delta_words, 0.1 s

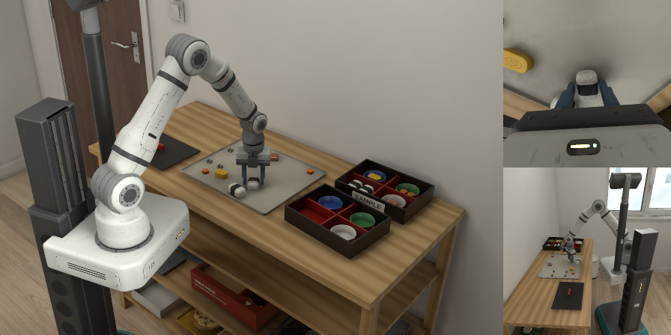R 7 1044 1644, 0 100 0, 100 0 -7, 47. Base. Camera 1073, 0 52 86, 100 0 0

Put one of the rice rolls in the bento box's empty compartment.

R down 4 tipaway 0 B500500500
